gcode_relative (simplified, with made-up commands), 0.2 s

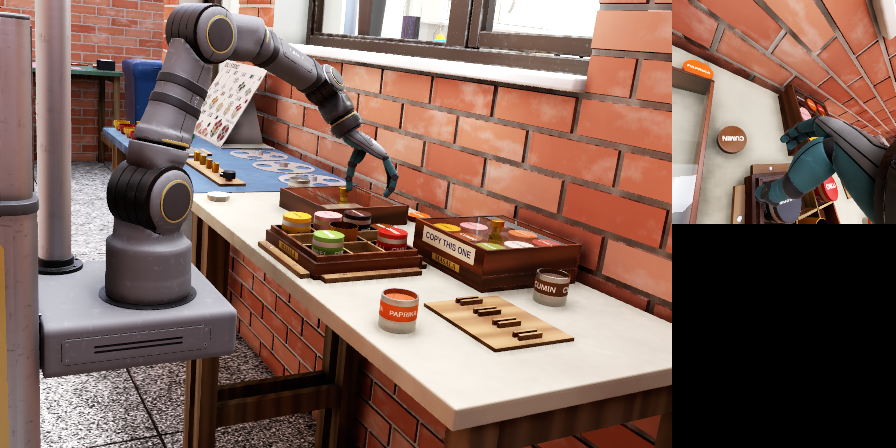R 510 108 902, 0 0 -100, 76 -64 0, 63, tips 12 1 104, 18 77 105, 4 77 105. Base. Camera -203 -1074 1175, 47 85 -25, 88 -46 9

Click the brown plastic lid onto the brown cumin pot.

G91 G1 X28.3 Y12.0 Z-15.6 A0.1 B0.1 C0.5 S62.6
